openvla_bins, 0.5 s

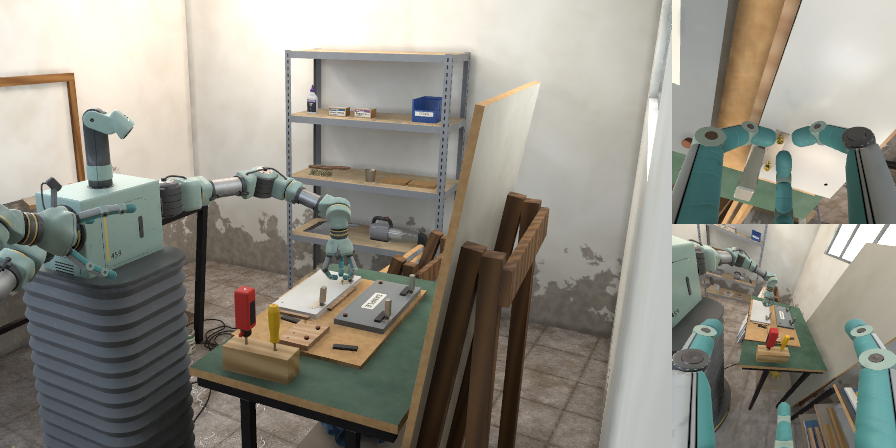R -458 20 1275, 60 7 79, 73 36 -59, 142, tips 0 -82 147, 71 41 147, -71 41 147. L 16 185 2150, 3 96 29, -90 16 -41, 21, tips 0 18 132, 16 -9 133, -16 -10 132. Base. Camera 859, 1 -96 -29

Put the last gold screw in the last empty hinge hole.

128 128 128 128 128 128 255 128 128 128 128 128 128 128 128 128 90 112 61 133 147 65 36 128 128 128 128 128 128 128 129 128 128 128 128
